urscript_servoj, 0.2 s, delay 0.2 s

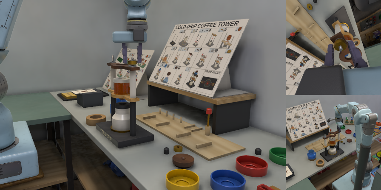R joints 21 17 9 101 -23 73 79, 504 -111 1083, 0 0 -100, -93 36 0, 34. Torso joints 501. Camera 115 -840 1146, 48 85 -21, 87 -49 0
servoj([0.3734, 0.2888, 0.1583, 1.7639, -0.4038, 1.2827, 1.3829])
rq_move(134)
set_torso([0.501])

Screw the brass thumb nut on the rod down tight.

servoj([0.4951, 0.2933, 0.3535, 1.7727, -0.4757, 1.2911, 0.6175])
